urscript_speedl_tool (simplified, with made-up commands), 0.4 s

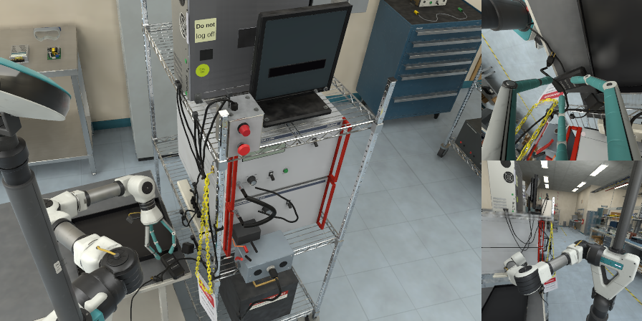R -212 1515 1109, 27 89 -36, 46 21 86, 45, tips 0 -29 200, 25 15 200, -25 15 200. Base. Camera 1608, 4 67 74, 100 -6 0

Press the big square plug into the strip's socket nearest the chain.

speedl(in_tool([-0.021, 0.061, 0.004, -0.64, 0.12, 0.00]), a=5)
rq_move(181)
set_thumb([0.000, -0.007, 0.000])
set_index([0.005, 0.003, 0.000])
set_middle([-0.005, 0.003, 0.000])
set_base([0.000, 0.000, 0.000])
